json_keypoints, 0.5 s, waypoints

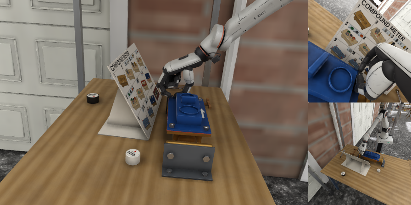R 656 -329 110, 8 -2 -100, 97 -23 8, 1, tips 20 52 155, 26 84 157, 9 64 90, -14 61 80, -31 59 73. Base. Camera 874 636 516, -14 -91 -40, -99 12 6
{"arm": {"points": [646.5, -326.7, 229.9, 645.6, -327.0, 109.4, 665.5, -331.8, 111.0], "thumb": [20.1, 51.8, 154.8], "index": [25.7, 83.7, 157.3], "middle": [9.2, 63.6, 89.7], "ring": [-14.1, 61.4, 79.8], "little": [-31.2, 59.4, 72.6]}, "base": [0.0, 0.0, 0.000]}

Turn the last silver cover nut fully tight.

{"arm": {"points": [644.4, -329.1, 230.1, 643.5, -330.0, 109.7, 662.6, -335.8, 111.3], "thumb": [22.8, 60.8, 150.4], "index": [27.7, 74.2, 152.9], "middle": [9.2, 63.6, 88.7], "ring": [-14.4, 61.0, 80.2], "little": [-30.6, 59.4, 72.6]}, "base": [-0.1, 0.1, 0.000]}
